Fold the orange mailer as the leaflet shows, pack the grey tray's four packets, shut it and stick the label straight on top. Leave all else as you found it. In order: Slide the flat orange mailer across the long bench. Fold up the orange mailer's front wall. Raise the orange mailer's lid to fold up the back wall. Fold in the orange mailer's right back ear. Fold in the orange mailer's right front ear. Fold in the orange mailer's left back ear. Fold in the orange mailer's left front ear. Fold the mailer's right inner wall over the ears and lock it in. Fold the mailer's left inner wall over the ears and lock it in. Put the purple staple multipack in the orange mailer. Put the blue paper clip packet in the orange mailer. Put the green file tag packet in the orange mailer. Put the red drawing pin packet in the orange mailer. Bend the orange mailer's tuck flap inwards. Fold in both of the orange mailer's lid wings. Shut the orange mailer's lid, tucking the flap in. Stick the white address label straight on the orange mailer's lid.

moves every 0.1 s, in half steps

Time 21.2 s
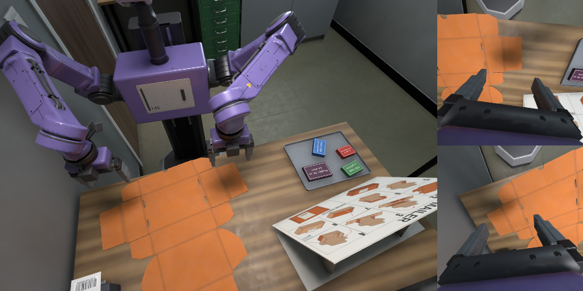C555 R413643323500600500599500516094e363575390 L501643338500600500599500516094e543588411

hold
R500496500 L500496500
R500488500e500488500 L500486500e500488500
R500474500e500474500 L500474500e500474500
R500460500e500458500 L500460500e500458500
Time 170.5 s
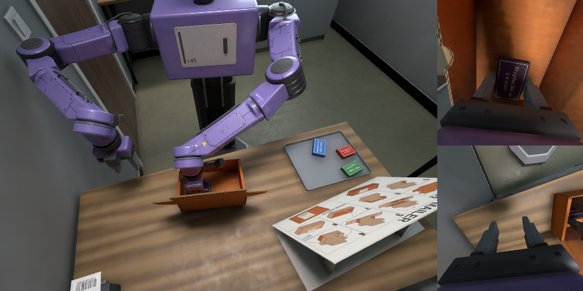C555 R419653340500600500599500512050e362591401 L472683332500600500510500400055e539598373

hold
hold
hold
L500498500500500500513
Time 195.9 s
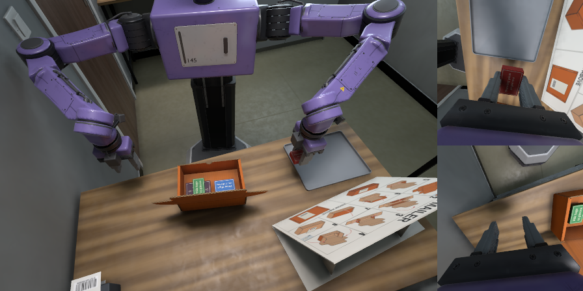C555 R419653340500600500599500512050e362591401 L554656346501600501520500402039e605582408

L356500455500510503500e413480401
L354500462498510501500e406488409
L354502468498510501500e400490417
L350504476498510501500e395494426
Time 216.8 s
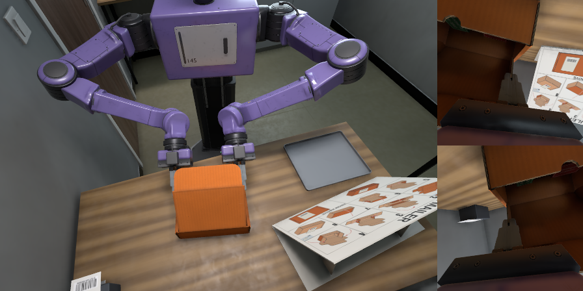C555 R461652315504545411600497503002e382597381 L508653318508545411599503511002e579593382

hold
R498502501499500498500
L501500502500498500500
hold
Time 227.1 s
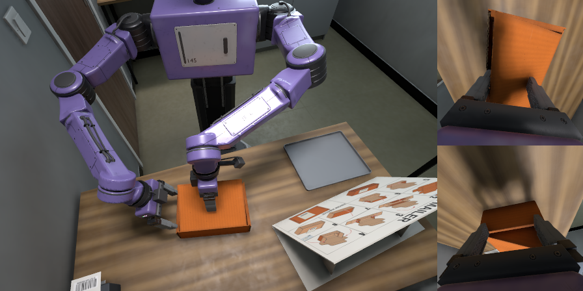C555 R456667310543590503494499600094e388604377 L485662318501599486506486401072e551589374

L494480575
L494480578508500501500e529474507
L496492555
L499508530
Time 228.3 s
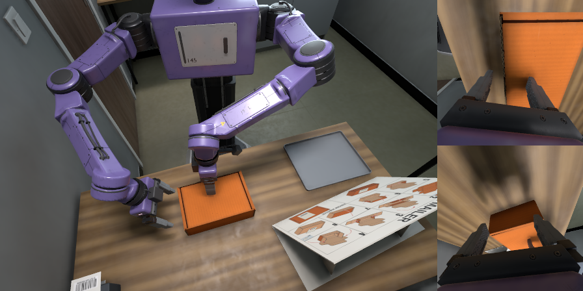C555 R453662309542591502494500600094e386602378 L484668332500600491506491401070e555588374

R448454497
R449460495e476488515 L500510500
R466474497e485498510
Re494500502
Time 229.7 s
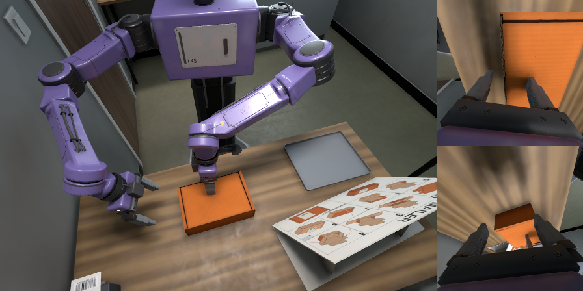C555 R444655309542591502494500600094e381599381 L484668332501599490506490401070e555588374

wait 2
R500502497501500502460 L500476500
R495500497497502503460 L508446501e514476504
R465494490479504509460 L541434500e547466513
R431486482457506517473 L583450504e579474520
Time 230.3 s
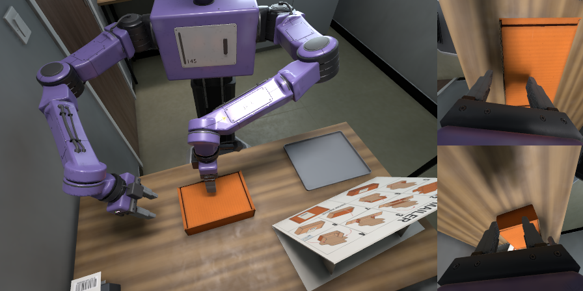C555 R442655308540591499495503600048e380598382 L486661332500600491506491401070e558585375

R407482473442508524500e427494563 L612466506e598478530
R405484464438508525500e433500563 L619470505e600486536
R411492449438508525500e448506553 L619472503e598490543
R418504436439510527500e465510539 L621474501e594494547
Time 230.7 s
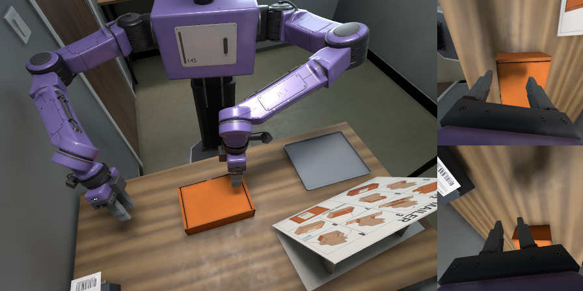C555 R426652301526589463497539592030e368597393 L506655333500600491506491401070e576582382

R429514424439510527500e481518524 L621474501e587494552
R440522418438510528500 L615474504e577496553
R447528411436510527500 L579482502e552500538
R452530407438508525500
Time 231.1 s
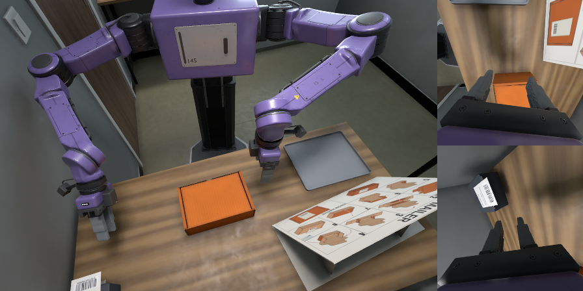C555 R414655286509571430493570571030e366601395 L526650334500600491506491401070e590581391

R452534402445506522500 L507500499
R451536403457506517500
R467528432475504510500
hold
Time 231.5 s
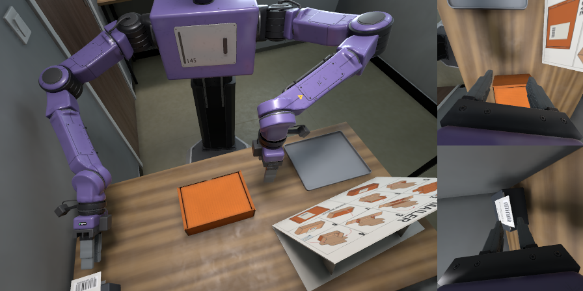C555 R406661270500550413486586549030e372609390 L527651334500600491506491401070e591581392

hold
R498498501498502501500
hold
R499502498
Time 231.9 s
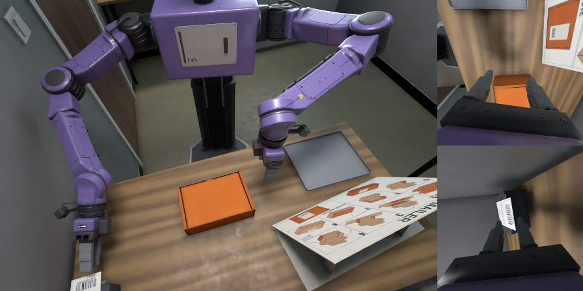C555 R406661269499548413485586548030e372609390 L527650334500600491506491401070e591581391

R499504498
R495506494
R491510486500502500500
R491516474
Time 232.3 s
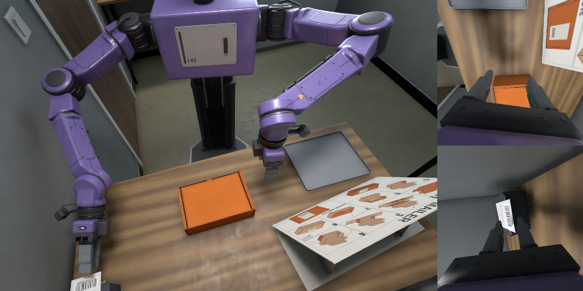C555 R405662268498548413486586548030e373610389 L527650334500600491506491401070e591581391

R493520467
R497512468
R498500476
R500486487
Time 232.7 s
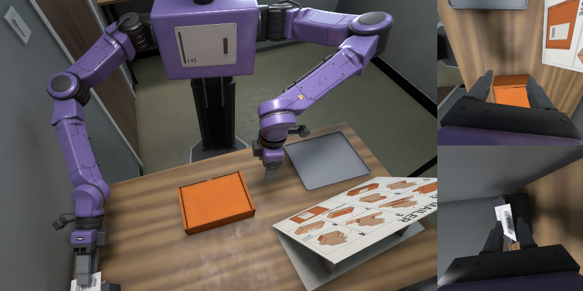C555 R404665262498549413486586548030e378611385 L527651334500600492506492401070e591581391

R501480494
hold
R500492500
hold
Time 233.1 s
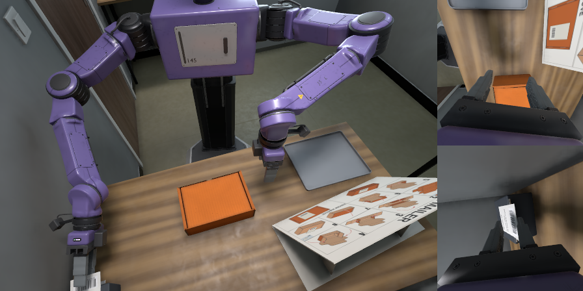C555 R404662262498548413486586548030e378609385 L527650334500600491506491401070e591581391

hold
hold
hold
hold
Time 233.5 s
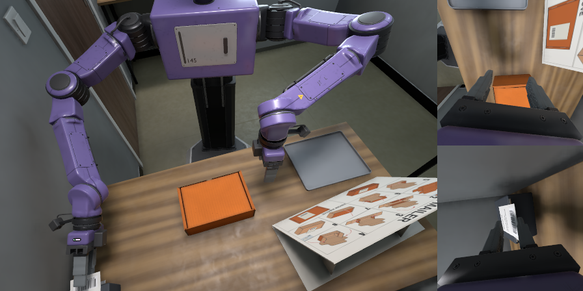C555 R404662262498548413486586548030e378609385 L527651334500600491506491401070e591581391

R500498503e497506503
R500496503
hold
hold
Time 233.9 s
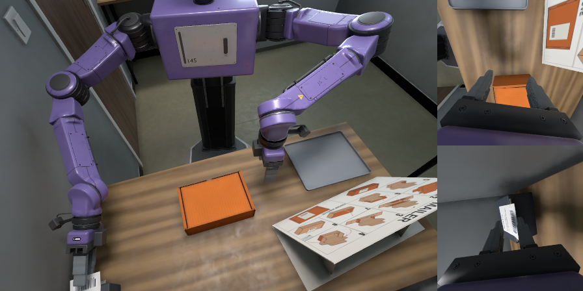C555 R404662262498548413486586548030e377610385 L527651334500600492506492401070e591581391

hold
R500500500500500500470
hold
hold
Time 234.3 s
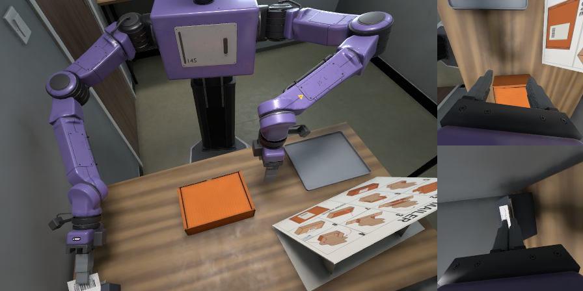C555 R404662262498549413486586549000e377610385 L527651334500600491506491401070e591581391

hold
hold
R499492498
R499482498
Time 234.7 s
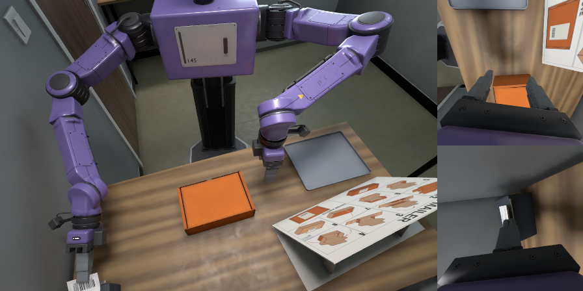C555 R404661262498549413486586548000e377610385 L527650334500600491506491401070e591581391

R499466498
R500450500
R501424502
R501404502
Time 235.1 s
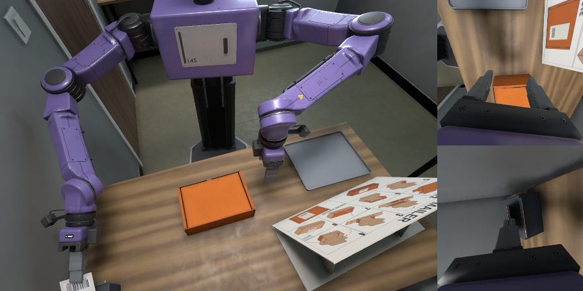C555 R404653262498548413486586548000e376605386 L527651334500600492506492401070e591581391

R501422502e488470507
R500460500
hold
R500498497
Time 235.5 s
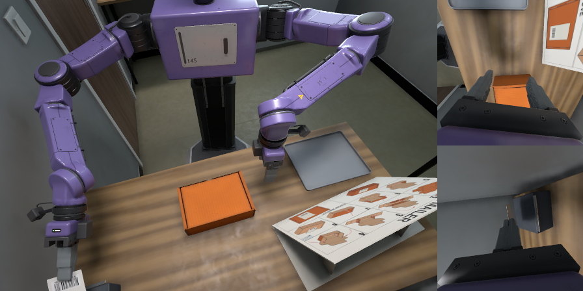C555 R404643262498549413486586548000e374601387 L527650334500600491506491401070e591581392

hold
R504498505 L501498502500500500460
R529496525497500500500 L501498502500500500460
R561494551 L501500502500500500460
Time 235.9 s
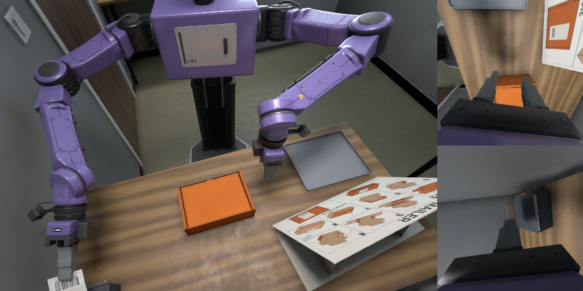C555 R405643263498548412486587548000e374601387 L527650334500600492506492401034e591581392

R583498572496500498500 L500500500500500500480
R592500580496500498500
R595504580496502498500e492516509
R596504579496502498500e498520504
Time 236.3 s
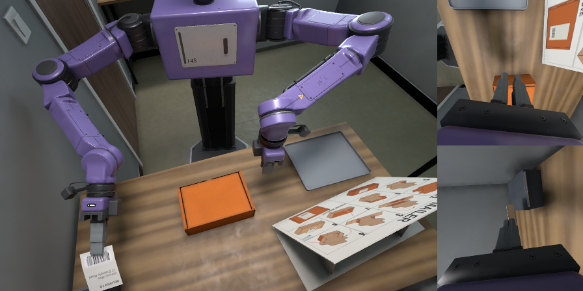C555 R419643275498546411487588546000e370603390 L527650334500600492506492401014e591581392

R594506578496502498500
R594506578496500498500
R595508580496500498500
R595506580496500498500
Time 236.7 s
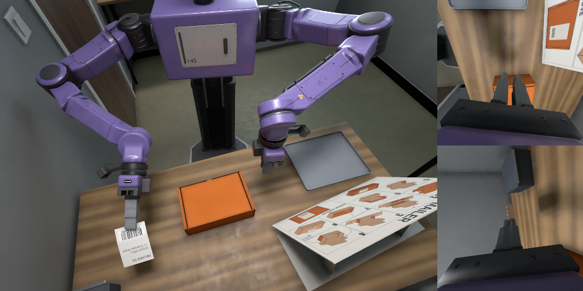C555 R438644291498544410488589543000e372606389 L527650334500600492506492401014e591581392

R594506578e529526479
R594506578494500499500 L496500498
R594506578 L466504481499494511500
R594506578494500499500 L431510461499488524500
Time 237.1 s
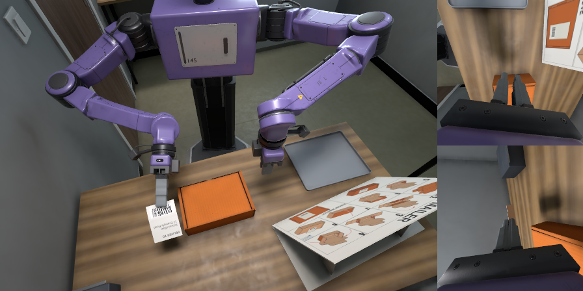C555 R455645306498541409489591541000e378610385 L526651333499600491507492401014e590581391

R594508576496502498500e561540467 L403514445501482536500e455530462
R596514571496502498500e571548467 L395514439501480538500e454536460
R599524560e584554469 L392514439501480538500e450540461
R599534548497500500500e588552474 L393512440499482537500e447538464
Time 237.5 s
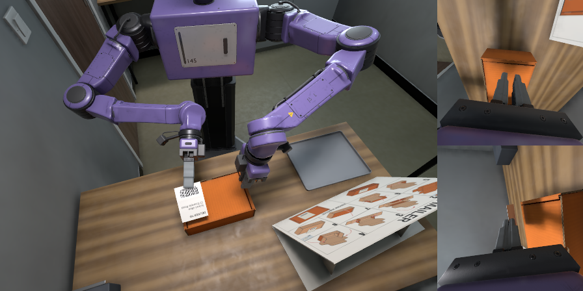C555 R472647320498539408490592539000e390618379 L508653322478597491520495402014e581587384

R571544529 L398512449499486527500e438530466
R536548515501500502500 L403512458e429524468
R505546509510500502500 L409516469
R495542512515500503500 L414522478
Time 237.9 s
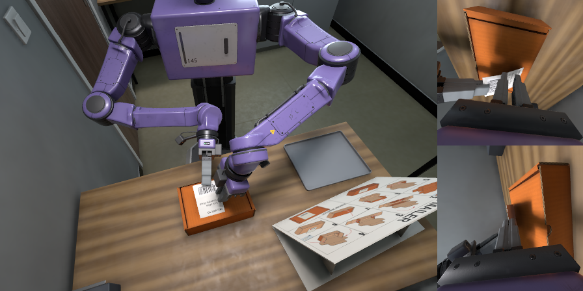C555 R481655324497540408489591540000e399624378 L491656314468594489526498403014e568592377

R495536512519500505500 L433526485
R498530510521500506500 L455530490
R501524504519500505500 L476530494
R501520502515500503500 L490528498
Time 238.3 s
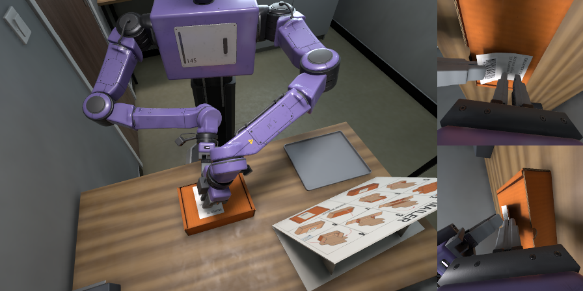C555 R481661325496551414486585551000e400625378 L481661312468594489526498404014e559594374

R500512500 L497526500
L500522500
L500518500
L500516500
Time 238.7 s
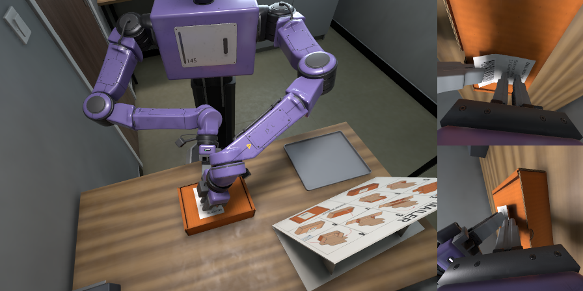C555 R481663325496554416486583554000e400625378 L481665312468594489526497404014e558596374

L500512500
hold
hold
R500496500500500500514
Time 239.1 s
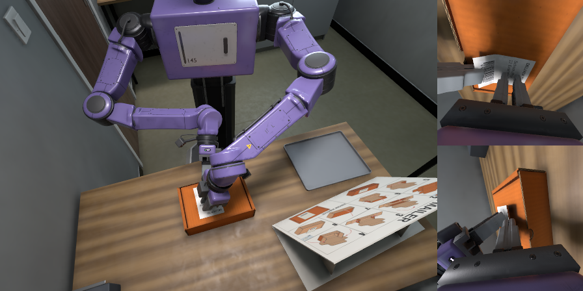C555 R481663325496554416486583554000e400624378 L481665312468594489526497404014e558596374

hold
R500494500
R501496504
R500496513
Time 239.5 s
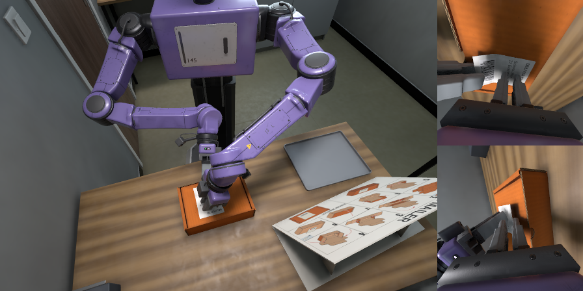C555 R481662326496554416486583554014e400624378 L481665312468594488526497404014e558596374

R501498523
R502496537e498516507
R501490551e496522511
R487476560e484520516
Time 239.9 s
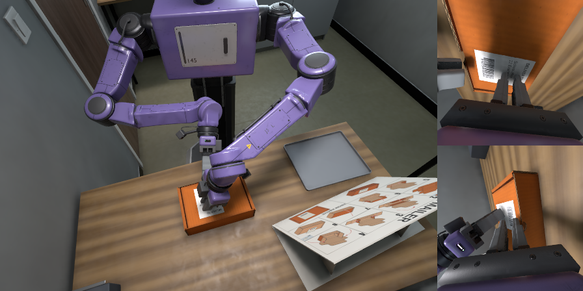C555 R481661332496554416486583554014e399627379 L481665312468594488526497404014e558596374

R468460558e467508517 L500508500
R436454530e437484521 L500498500
R411454496e414462527 L499488506
R393456472e398444537 L494480518e511490504
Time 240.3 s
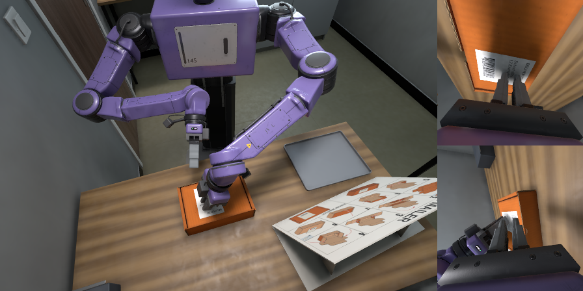C555 R469652338496554416486583554014e390625382 L481664312468594489526497404014e558596374

R395458467e402442545 L491476533e517488504
R428472479e433460535 L489490543
R467486491e468482518 L492506543
R495496497 L493520529
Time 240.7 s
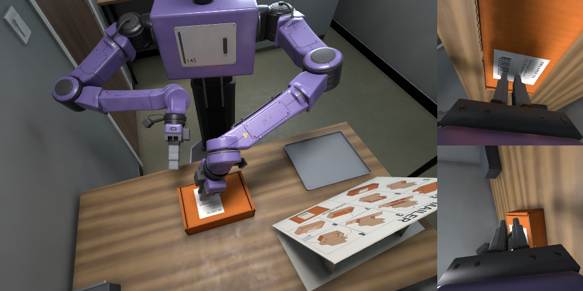C555 R457648334496554416486583554014e376617388 L478663320468594488526497404014e562594375

L499522511
L501520502
L500516500
hold
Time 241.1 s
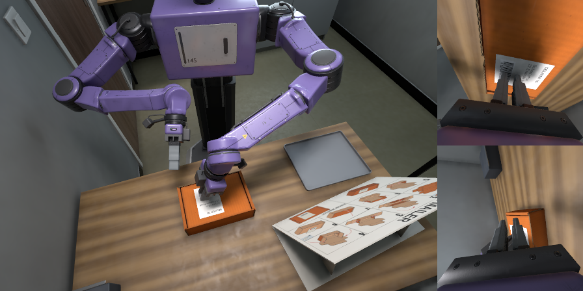C555 R457647334496554416486583554014e376617388 L478666320468594488526497404014e562595375

hold
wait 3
R499502498
hold
hold
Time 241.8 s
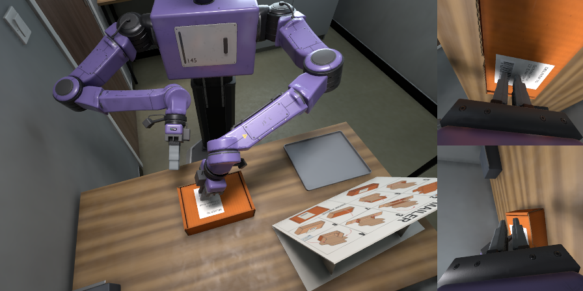C555 R457648334496554416486583554014e376617388 L478666320468594488526497404014e562595375

hold
R500502497500500500536 L498496501503500500520
L503478503
R499500498 L516446510
L538420521
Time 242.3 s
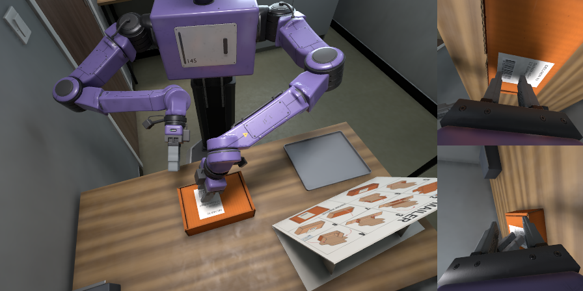C555 R457648333496554416486583554050e376617388 L479662321468594489526498404034e563592375

L566424539e581458532
L590442552e601472544
L605460558
L608464558
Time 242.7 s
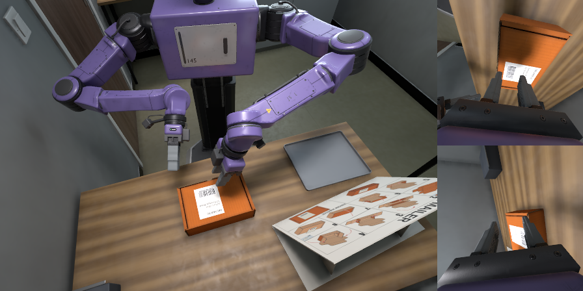C555 R457648334496554416486583554050e376617389 L493650329467594488527497404034e579586383

L608466561
L601466559e594492576
L570476543
hold
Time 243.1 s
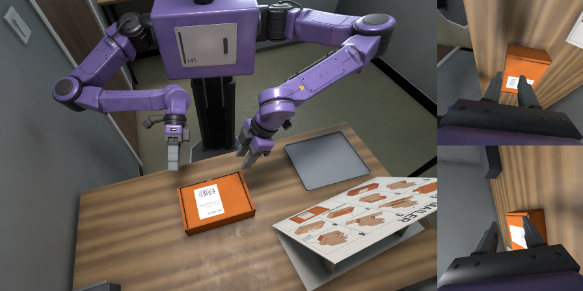C555 R457648334496554416486583554050e376617389 L511644339467594488527497404034e596584395

hold
hold
hold
hold
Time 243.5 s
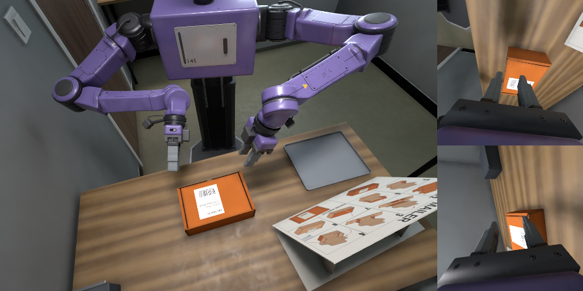C555 R457648334496554416486583554050e376617389 L511644339468594489526498404034e596584396

hold
R501500502 L501500502
R503498503 L501500502
hold
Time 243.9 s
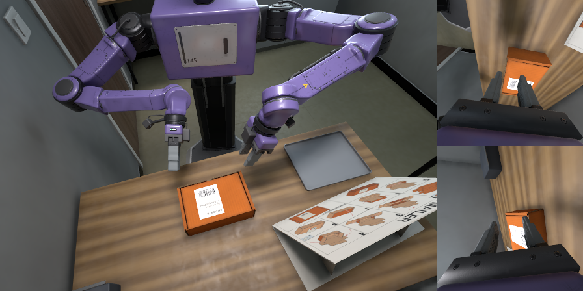C555 R457648334496554416486583554050e376617388 L512644340468594489526498404034e596584396

R501498502
L501498502
hold
hold
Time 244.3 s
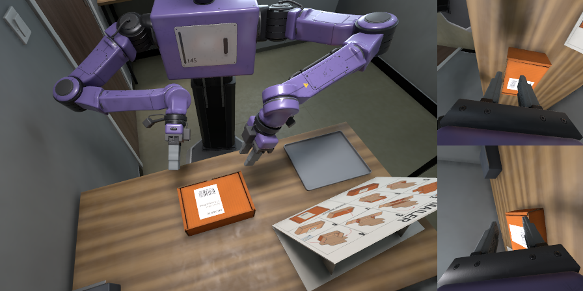C555 R457648334496554416486583554050e376617388 L512644340468594489526498404034e597584396

L500500500
hold
hold
hold
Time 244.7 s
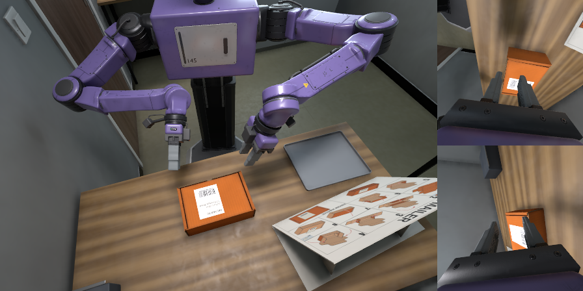C555 R457648334496554416486583554050e376617388 L512644340468594489526498404034e597584396

hold
hold
hold
hold
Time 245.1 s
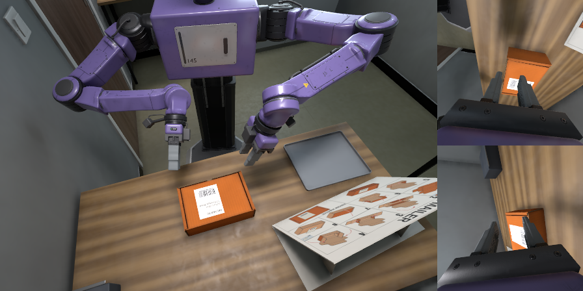C555 R457648334496554416486583554050e376617388 L512644340468594489526498404034e597584396

done
